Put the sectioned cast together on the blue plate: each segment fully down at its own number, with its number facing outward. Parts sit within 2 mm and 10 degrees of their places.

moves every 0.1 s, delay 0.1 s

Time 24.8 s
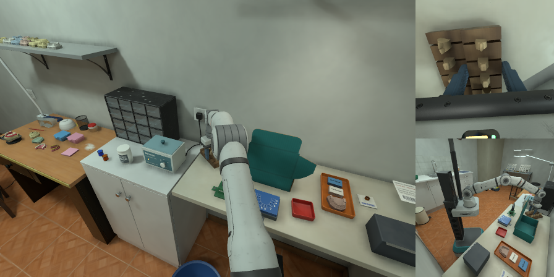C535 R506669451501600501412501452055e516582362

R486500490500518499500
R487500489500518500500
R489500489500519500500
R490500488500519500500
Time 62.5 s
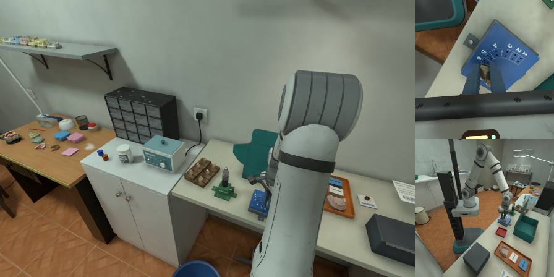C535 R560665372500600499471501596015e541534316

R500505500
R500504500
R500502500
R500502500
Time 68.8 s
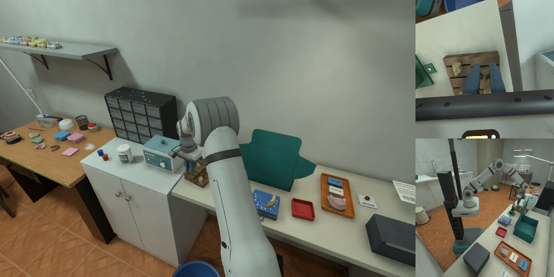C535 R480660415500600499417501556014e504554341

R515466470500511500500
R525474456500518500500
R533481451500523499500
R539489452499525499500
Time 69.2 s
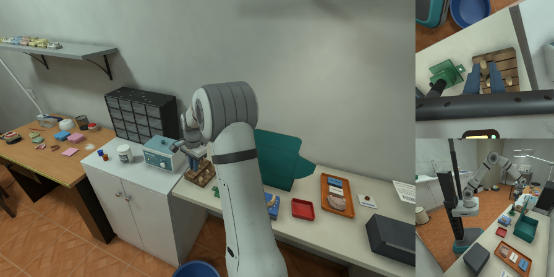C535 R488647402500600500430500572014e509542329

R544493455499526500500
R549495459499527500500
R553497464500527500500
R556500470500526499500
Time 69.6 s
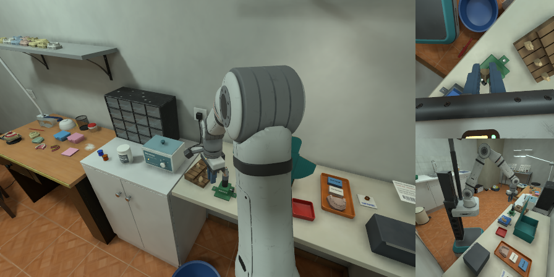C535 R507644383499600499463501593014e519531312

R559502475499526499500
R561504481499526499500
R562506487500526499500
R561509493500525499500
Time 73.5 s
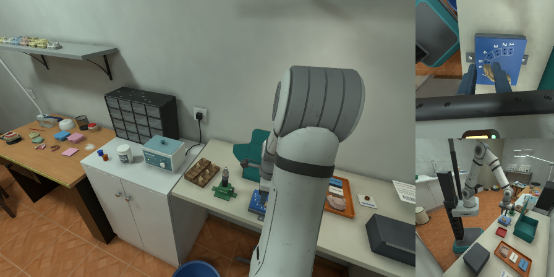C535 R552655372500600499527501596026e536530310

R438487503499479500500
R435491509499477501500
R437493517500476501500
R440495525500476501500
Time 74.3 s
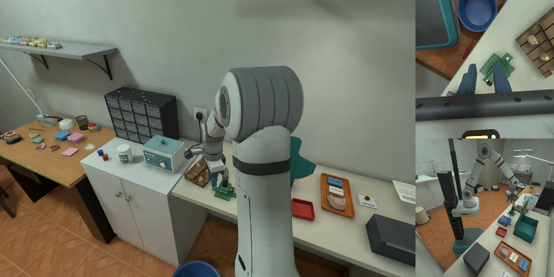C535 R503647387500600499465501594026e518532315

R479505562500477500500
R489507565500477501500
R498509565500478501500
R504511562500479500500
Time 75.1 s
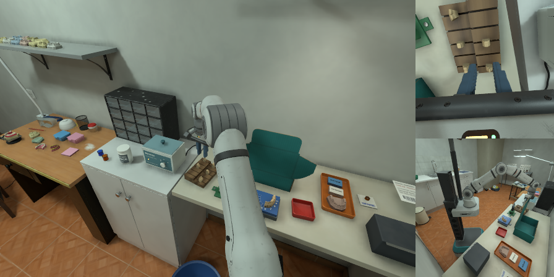C535 R495653435501600498418502558026e511563351

R502513502
R501506500
hold
R500500500
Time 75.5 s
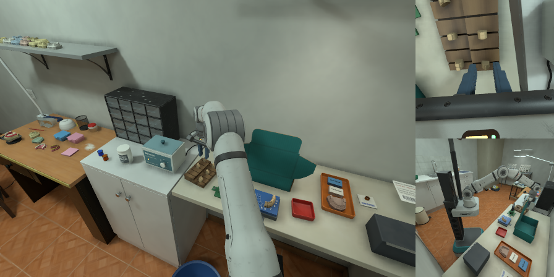C535 R496659439501600499417501556026e511568354

hold
hold
R500509500
R500517500
R500518500
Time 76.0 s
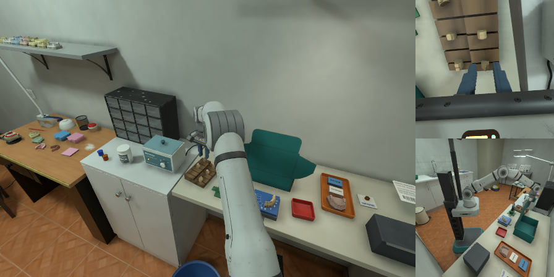C535 R496660439501600499417501556026e511568354

R500514500
R500508500
R500504500
hold
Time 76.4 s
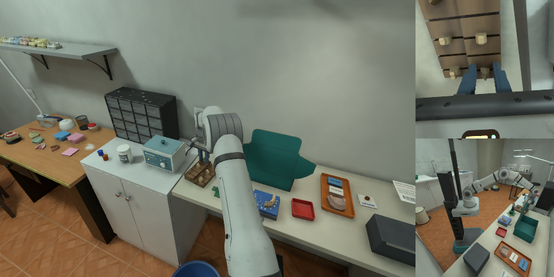C535 R496667439501600499417501556026e511571356

hold
hold
R500499500500500500495
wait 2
R500500500500500500495
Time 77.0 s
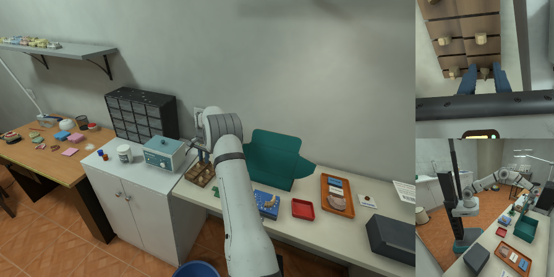C535 R496667439501600499417501556024e511571356

R500500500500500500495
R500500499500500500495
R500500499500500500495
hold
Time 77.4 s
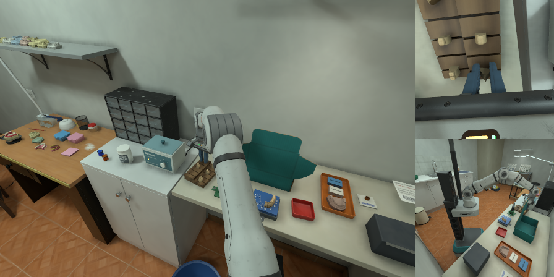C535 R496667439501600499417501556015e511571356

hold
R500500500500500500496
R500496500500500500505
R500489500
R500477500
R500466500
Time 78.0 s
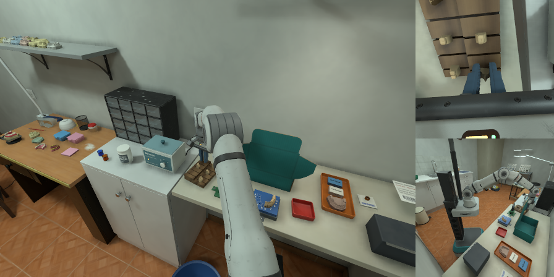C535 R496665439501600499417501556014e511570355

R503456496500504500500
R509448490500511500500
R518448480500518500500
R527454470499523500500
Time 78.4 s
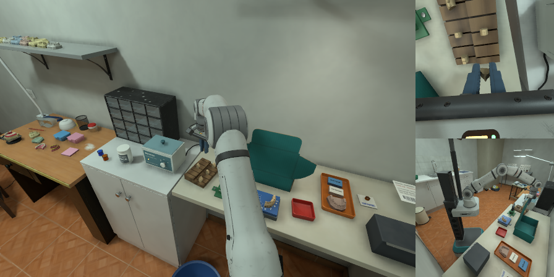C535 R497647437501600499422501562014e513561349

R533464462499526500500
R537473457500527500500
R540481455500528500500
R542488454500528500500
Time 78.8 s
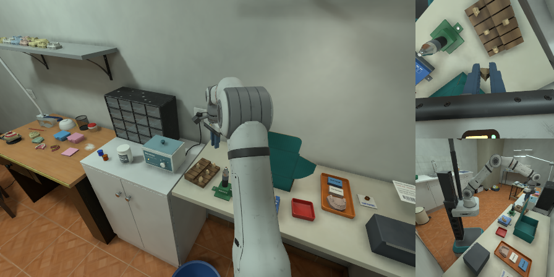C535 R511631422500600499450501586014e520544334

R542495453499527500500
R542500452499527500500
R542505453500527500500
R542511454500527499500
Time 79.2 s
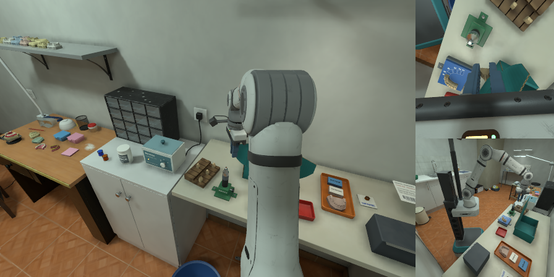C535 R529628401499600499489501599014e528533317

R540519455499527499500
R537527458499527500500
R532536465500525500500
R525544473500521499500
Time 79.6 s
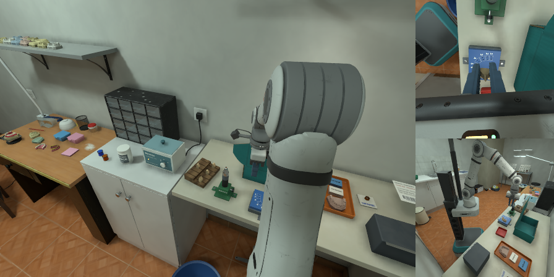C535 R546636382499600499530501595014e533528305

R515545484499515499500
R506542493
R501534499500502500500
R500525500
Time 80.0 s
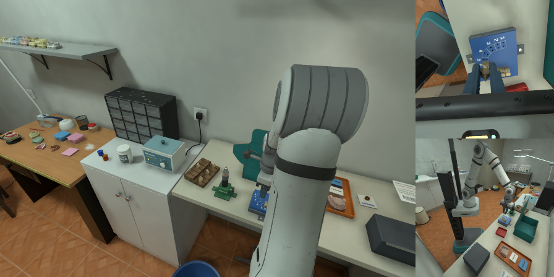C535 R554655374499600499551501586014e537531311

R500515500
R500507500
R500502500
hold
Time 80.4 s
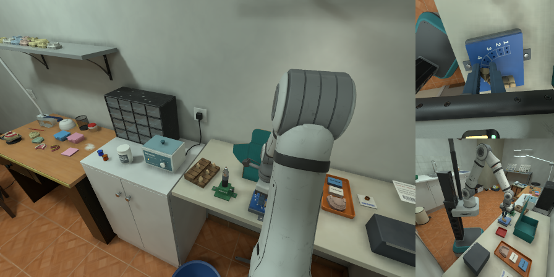C535 R554662374499600499551501586014e539533316

hold
R501501499
R502502499
R501504499
R500505500
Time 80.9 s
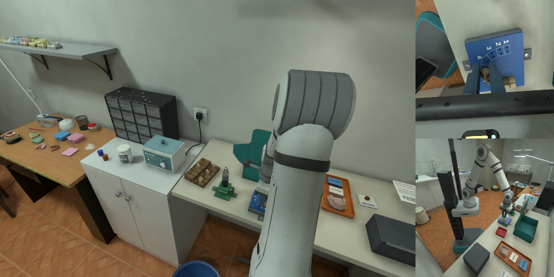C535 R554663374499600499551501586014e539534316

R500503500
R500501500
hold
hold
R500502500
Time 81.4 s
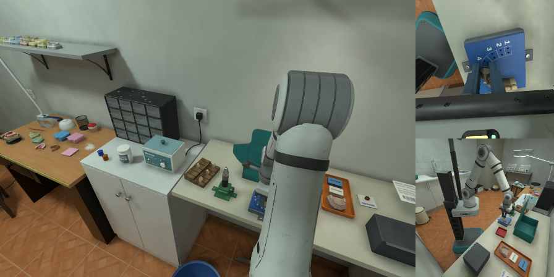C535 R554664374499600499551501586014e539534317

R500505500
R500505500
R500504500
hold
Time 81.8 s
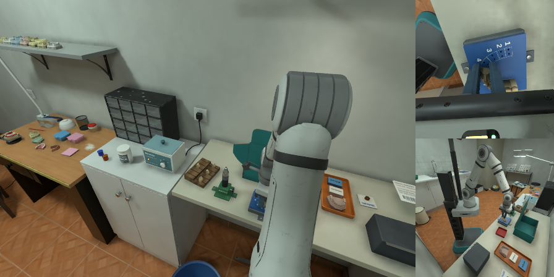C535 R554666374499600499551501586014e539535318

hold
R501502500500500500512
hold
hold
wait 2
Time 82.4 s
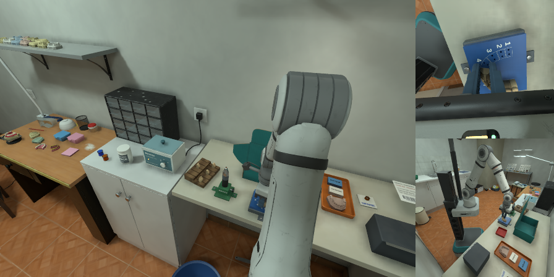C535 R554666374499600499551501586014e540535319

hold
hold
R500500500
R500494500
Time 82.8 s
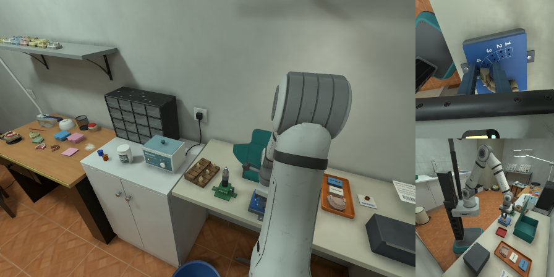C535 R554666374499600499551501586026e540535319

R500483500
R497471499500499500500
R491461497500496500500
R477461496500488500500
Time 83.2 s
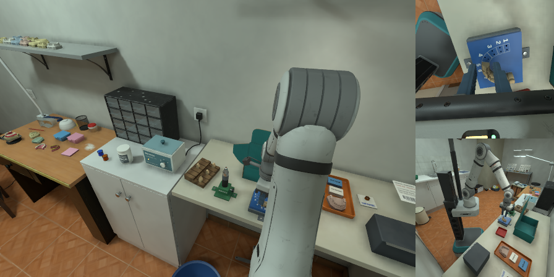C535 R553658373499600499550501587026e538532314

R460467495500477500500
R448477498500470500500
R443484503500468500500
R443490510499468501500
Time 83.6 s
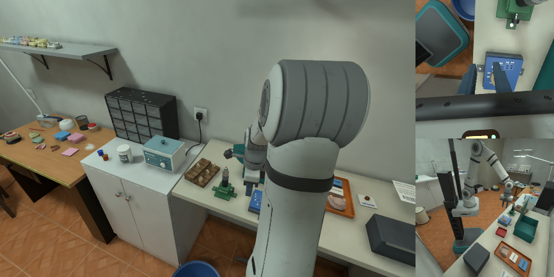C535 R535645372500600500517500599026e530527302

R443494518499468501500
R446499526500468501500
R449503532500467501500
R454507538500467501500
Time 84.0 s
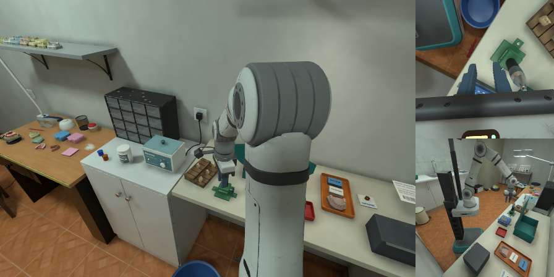C535 R512642381500600499469501595026e523528306

R459511544500468500500
R467516546500469500500
R475520544500471501500
R483524536500477501500
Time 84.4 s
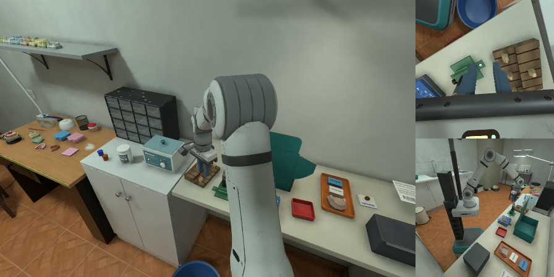C535 R495648399501600499429502570026e514537322

R491527525500486501500
R496525513501494500500
R499520505501498500500
R500512501
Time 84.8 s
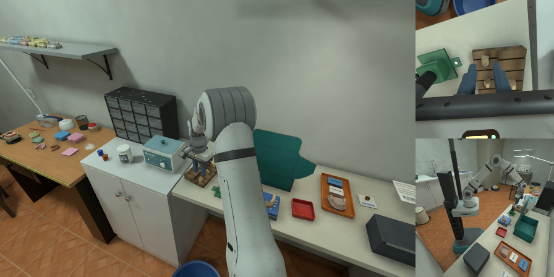C535 R492658408501600499417502556026e510546334

R501505500
hold
hold
R500500500
R500506500
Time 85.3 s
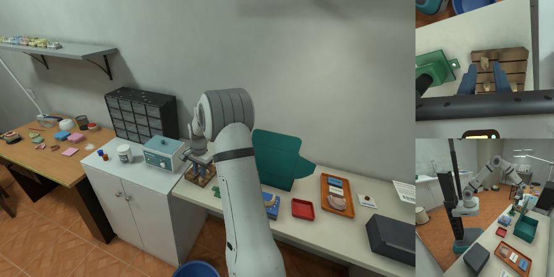C535 R492660408501600499417501556026e510547336

R500516499
R500521499
R500520499
R501514499
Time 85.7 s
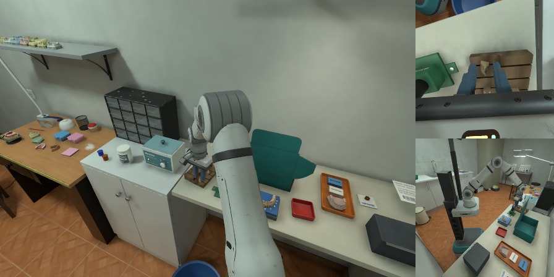C535 R492666408501600499417501556026e509550338

R501507500
R500502500
hold
hold
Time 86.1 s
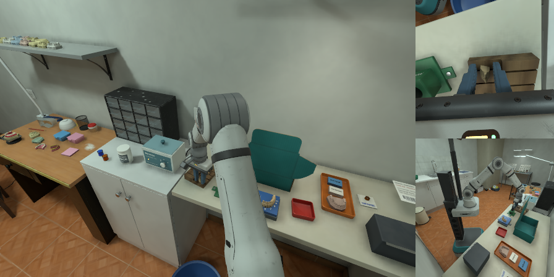C535 R492670408501600499417501556026e509551340

hold
R500499500500500500495
hold
hold
R500500500500500500495
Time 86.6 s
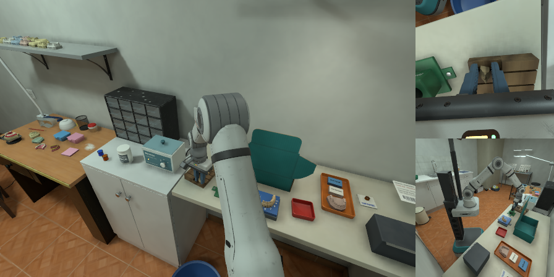C535 R492670408501600499417501556021e509551340

hold
R500500500500500500495
hold
hold
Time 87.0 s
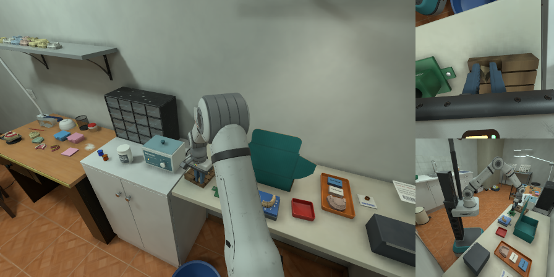C535 R492670408501600499417501556015e509551340

R500496500
R500488500500500500495
R500477500
R500466500
R503458493500505500500
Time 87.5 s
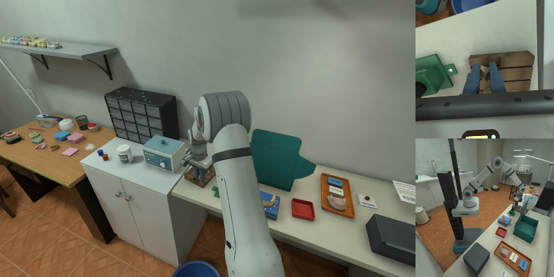C535 R492665408501600499417501556015e510549338

R506454483500515500500
R512459472500525500500
R517470466500532500500
R523480463499536500500
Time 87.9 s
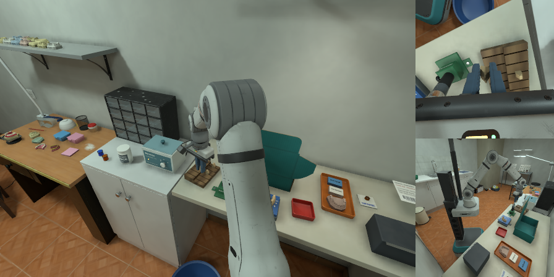C535 R494647401500600500430501572015e513539325

R528486463499537500500
R532490465500537500500
R535493469500537499500
R539496474499537499500
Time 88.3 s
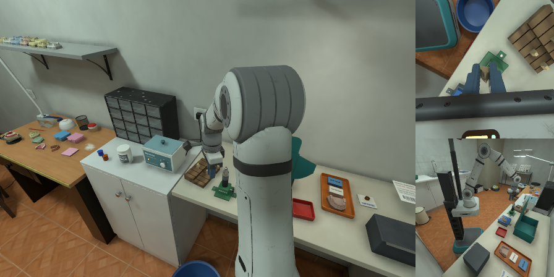C535 R506640386500600499478500598015e520530310

R542499478499537500500
R545502483500537500500
R547504488500537499500
R547508494500537499500
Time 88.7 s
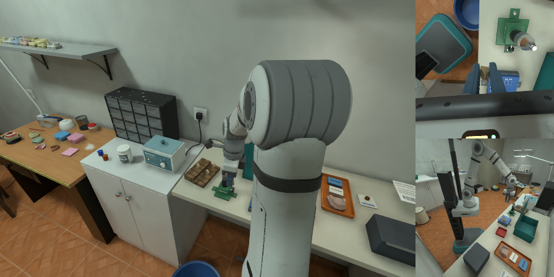C535 R524639376499600499534501594015e526526301

R546512499500537499500
R544517503500535499500
R541523507500533499500
R531529507500525500500
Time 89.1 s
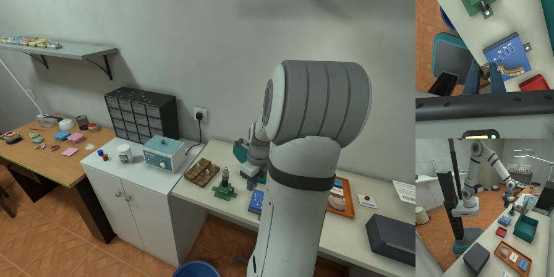C535 R544644375499600499578501563015e532527304

R516534505500513500500
R505532502
R500525500
R500516500
